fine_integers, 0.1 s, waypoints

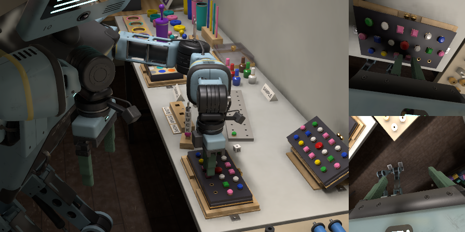R 332 -315 260, 0 0 -100, 0 -100 0, 110. L 511 -21 70, 0 0 -100, 44 -90 0, 23. Base. Camera 670 -1060 827, -21 84 -50, 97 24 0
33188,-31469,25986,-31412,-3,-8,11000,51140,-2057,6983,-30585,-7111,50,2340,0,0,0

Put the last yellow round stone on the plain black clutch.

33189,-31440,25988,-31415,0,-10,11000,51406,1094,7983,-30604,-7073,40,2340,-3,-37,0
